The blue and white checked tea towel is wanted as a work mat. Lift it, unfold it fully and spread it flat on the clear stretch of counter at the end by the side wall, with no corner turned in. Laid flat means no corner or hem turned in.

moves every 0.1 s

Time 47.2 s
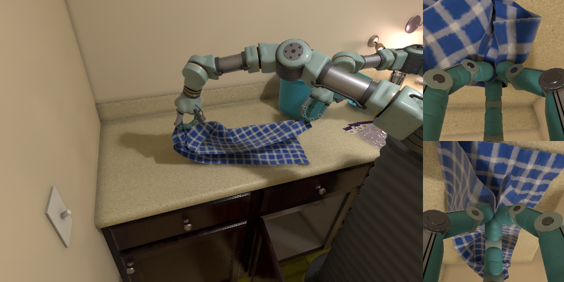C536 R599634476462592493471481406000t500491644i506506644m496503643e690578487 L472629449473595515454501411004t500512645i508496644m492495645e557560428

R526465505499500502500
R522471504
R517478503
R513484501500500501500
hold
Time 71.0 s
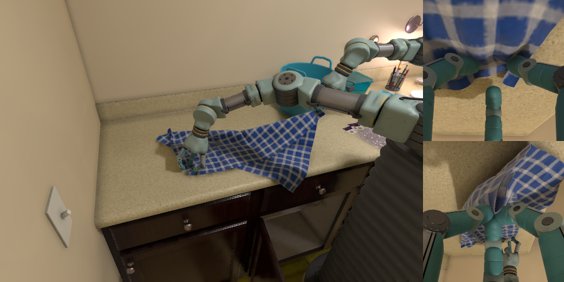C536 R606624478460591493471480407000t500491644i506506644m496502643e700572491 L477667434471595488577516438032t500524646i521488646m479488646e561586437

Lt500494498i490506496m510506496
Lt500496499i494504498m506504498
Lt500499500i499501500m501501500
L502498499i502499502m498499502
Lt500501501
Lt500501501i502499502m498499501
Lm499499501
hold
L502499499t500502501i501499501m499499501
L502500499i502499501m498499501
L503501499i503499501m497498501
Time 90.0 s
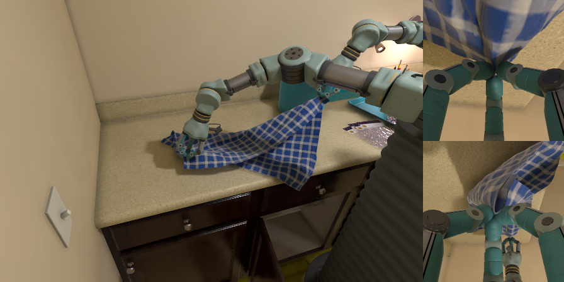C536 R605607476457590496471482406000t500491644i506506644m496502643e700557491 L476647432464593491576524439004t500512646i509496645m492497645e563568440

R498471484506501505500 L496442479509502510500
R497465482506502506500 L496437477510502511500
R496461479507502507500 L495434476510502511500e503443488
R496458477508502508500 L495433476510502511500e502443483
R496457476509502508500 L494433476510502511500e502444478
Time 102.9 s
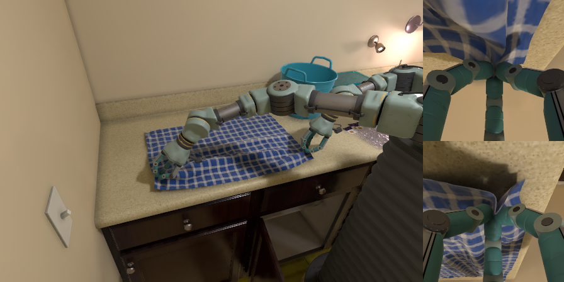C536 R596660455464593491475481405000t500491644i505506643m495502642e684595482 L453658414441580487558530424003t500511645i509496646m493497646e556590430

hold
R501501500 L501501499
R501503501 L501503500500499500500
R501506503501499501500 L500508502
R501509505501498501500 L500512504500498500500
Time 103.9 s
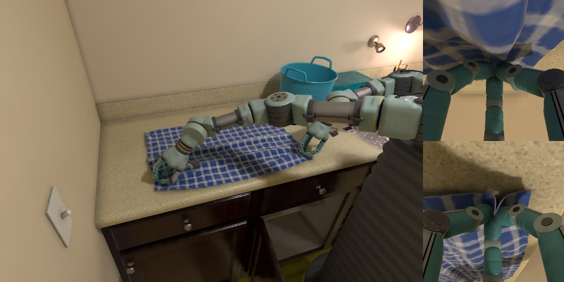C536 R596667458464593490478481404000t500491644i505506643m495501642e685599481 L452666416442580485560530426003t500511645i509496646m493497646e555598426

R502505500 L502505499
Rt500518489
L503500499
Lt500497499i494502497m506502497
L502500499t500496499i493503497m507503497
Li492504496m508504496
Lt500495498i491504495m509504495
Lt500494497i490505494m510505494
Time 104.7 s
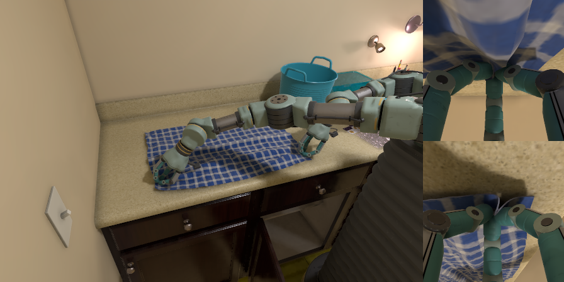C536 R596668458463593490478481404000t500491644i505506643m495501642e685600481 L452667416442580485560530426002t500509645i508496646m493497646e554600424

Li490505495m509504495
R501502498t500514492i485488488m516493489 Lt500497498i492504496m507503496
R501501497t500505497i495494496m505499497 L501499497t500499500i497501498m502501498
R501501496t500493501i509501502m491507503 L501499496t500508501i506496500m493495500
R501501496t500494502i509502503m491507504 L500498494t500505502i503497501m496497501
R501500495t500487503i516505504m486510505 L500498494t500513502i511493501m489492501
R501500495t500489504i511504504m494504503 L501497493t500509503i507496502m496497501
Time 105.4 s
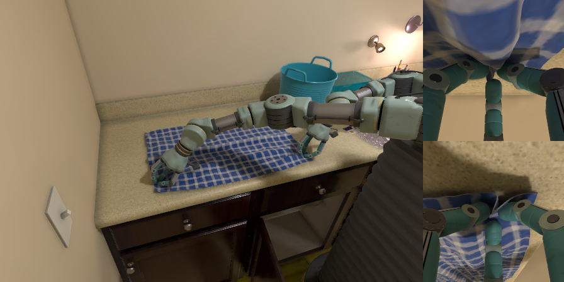C536 R596667457463593490478481404015t500486645i513508645m485509646e685600481 L451667415442580485560530426015t500514645i513492646m486492647e554599424

R501500495t500483503i516507503m492505501 L501498494t500517502i513493501m492495500
R501501496500500500500t500487503i512505503m498501500 L502498494t500511502i508496501m499499500
R502501497t500482502i517507502m494504500 L501499494t500518501i513493500m493496500
R502502497t500487502i513505502m496502500 L501499494t500513502i509496500m497499500
R502502496t500483501i516507501m491505500 L501499493t500518501i513494500m493496500
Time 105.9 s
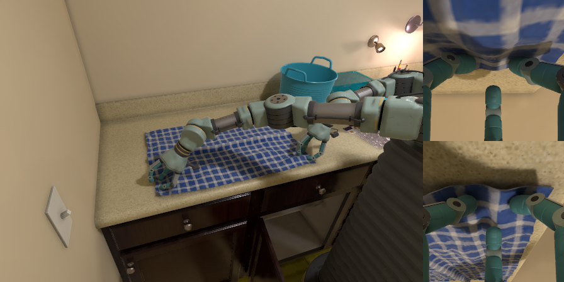C536 R596666456463592491479482404038t500472646i524514646m479513647e684600481 L451666413442580485560530426037t500526645i525485646m479488647e553599423

R502502496t500486501i514506501m495503500 L501500493t500516502i511496500
R502502496t500485501i515507501m495503500 L501500493t500517501i511496500m494497500
R502502496t500485501i516508501m495502500 L501500493t500517502i511496500m494497500
R502502496i514508501m496502500 L501500493
R502502495t500495501i504504501m503498499 L501501493t500508502i504499501m503502499
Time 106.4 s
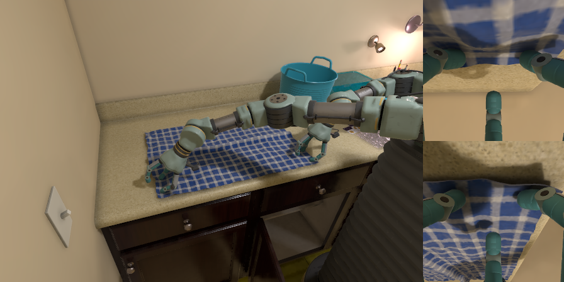C536 R596666455463592491479482404057t500460646i533517645m471516647e684599480 L451665412442580485560530426057t500538645i534480645m472484647e553598423

Rt500508500i490497499m512493497 L502501494t500497501i494504500m509505498
R502502496t500518496i479490494m522488491 L502502494t500492500i488507499m513507496
R502500496t500525493i471484488m527485486 L501499494t500492499i487508498m511506496
R501494496t500518494i479488491m519489490 L501494496t500494499
R503484498t500494504i511506506m486508507 L502485498t500504502i504498502m488493503
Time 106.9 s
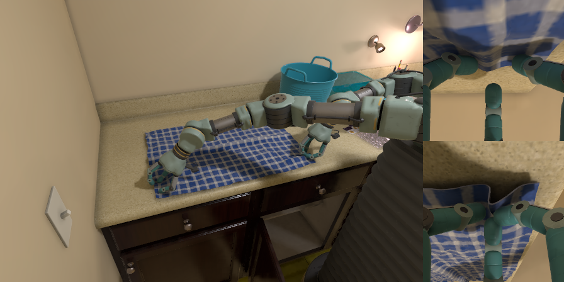C536 R596666453464593490478482404004t500484640i508504637m496501636e684600480 L450666410442580485560530426032t500529644i522487644m485491642e553598423

R506474500t500483507i521513510m474515511 L505475499501500500500
R514466502t500484506i519512508 L511466500501500497500
R522460504m487508503 L518459500502500493500e501463512
R529458505t500499499 L524457501503500489500e501455510
R534459506i502501500 L528457502504500486500
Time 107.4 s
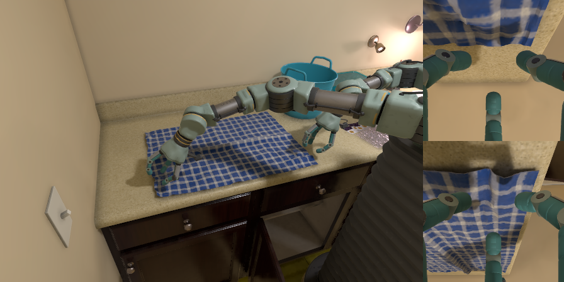C536 R602653455463593490478481404050t500467646i528516647m471517647e688592485 L455653411448585487562527427051t500534647i529483647m471483646e554586428

R532465506 L527464501503500487500
R526473505t500499501 L522472500502500489500
R517483502t500499501 L515482499501500493500
L509490499501500496500
hold
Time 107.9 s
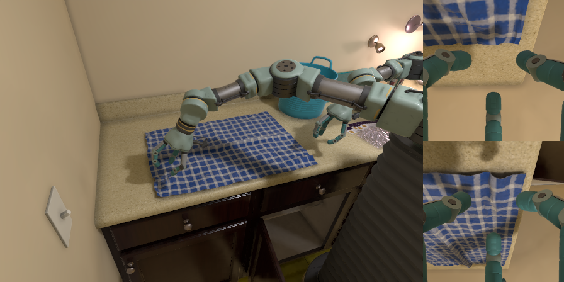C536 R610645456463593490478481404051t500467647i529517647m471517647e696585490 L462644411459590489565521427051t500534647i529483647m471483646e554574429

hold
hold
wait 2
L502498500
R502499499 L501498500
hold
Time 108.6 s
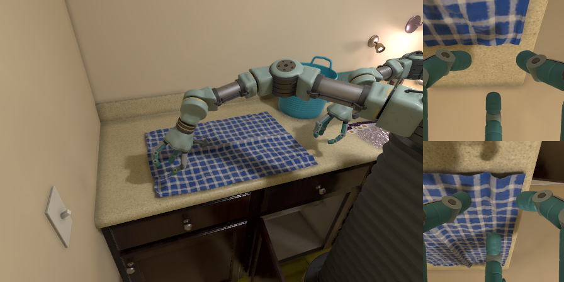C536 R610645457463593490478481404051t500467647i529517647m471517647e696585490 L462644411459591490565521427051t500534647i529483647m471483646e554574429

hold
L502498499
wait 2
R503497500t500495500i504502500m495503500 L506496501t500506500i506497500m495497500
R506494501500501500500t500486500i511507500m488507500 L510493502500501499500t500514500i513493500m487493500
R510490503500502499500t500479500i518511500m481511500 L517488505t500521500i519489500m481489500
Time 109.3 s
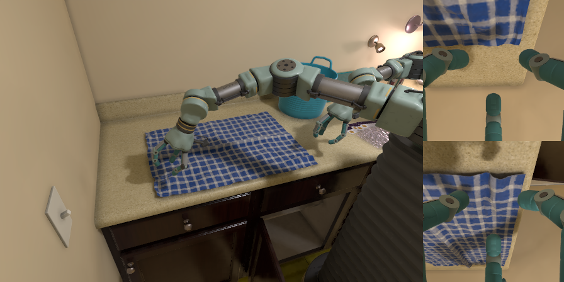C536 R610644457464593490478481404060t500462647i533519647m467519647e697585490 L463644412459591490565521427061t500540647i533481647m467481647e555573430

R515485504500504499500t500474500i523513500m477513500 L525483508500503498500t500525500i523487500m477487500
R520480506500505498500t500473499i524514499m476514499 L535477511500504497500t500525500i524486500m476486500
R525476508501507498500t500473499i524514499m476514499 L543471514501505496500t500528500i525486500m475486500
R530471509501508497500t500482500i517510500m484509500 L550466516501505496500t500516500i517490499
R534467511501509496500t500490500i511506499m489506499 L554464517501506495500t500508500e537462526
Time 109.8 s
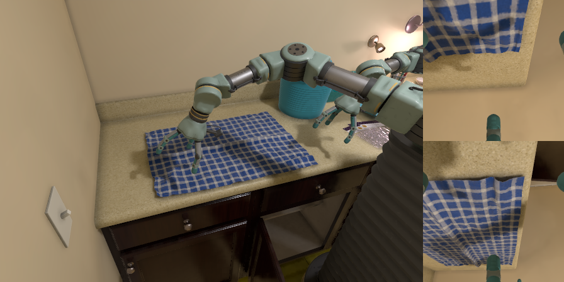C536 R618637460465593494471483406139t500422647i567539647m433539647e702579493 L475636417462592492562519424142t500579647i568461647m431461647e564563439

R537464511500510496500m496502500 L556463518501507495500t500505499e540460524
R539462512500511496500t500498500 L557463518500507495500t500504499i501499500e541461521
R539462512500511496500 L557462519500506494500t500502499
R538463512500510496500 L557463519500506494500
R535466511500509496500 L555464518501506494500
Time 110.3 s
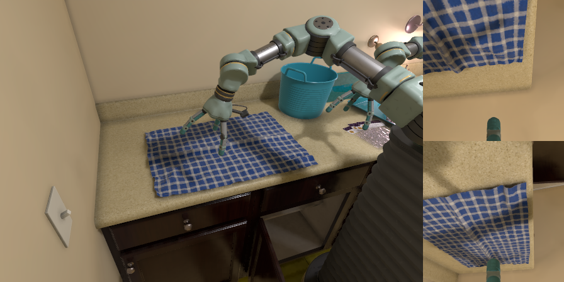C536 R632623465469595498457485411142t500418647i571541646m429541647e714567495 L497622424468595496556516419142t500582646i571459647m429459647e581547448

R532469510500508497500 L552466517501506495500
R527474508501507497500 L545470514501505496500
R522478507501506498500 L538475512500505496500
R516484504500505498500 L529481508
R511488503 L520486506
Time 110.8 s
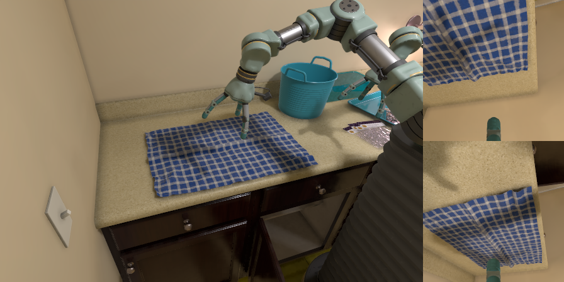C536 R642613469473596502448487416142t500418647i571541646m429541647e722560495 L514611431473596499551514415142t500582646i571459647m429459647e595537451

R507493501500502499500 L512491503500501499500
hold
hold
L502498499
hold
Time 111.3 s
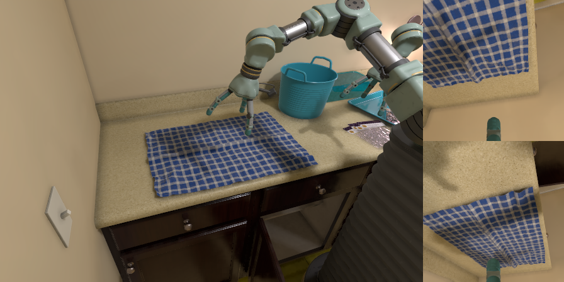C536 R644612469474596502446487417142t500418647i571541646m429541647e724558495 L517609432474597499551513415142t500582646i571459647m429459647e598536451

hold
hold
hold
L501499499
hold
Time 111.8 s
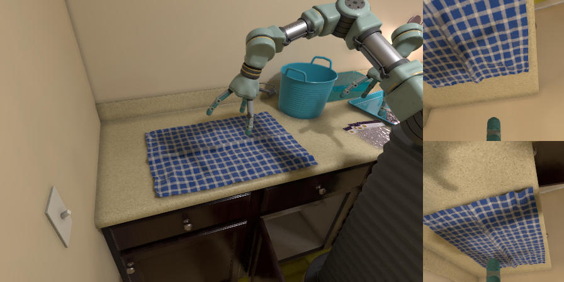C536 R644612469474596502446487417142t500418647i571541646m429541647e724558495 L517609432474597499551513415142t500582646i571459647m429459647e598536451

hold
hold
hold
hold
hold
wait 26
done
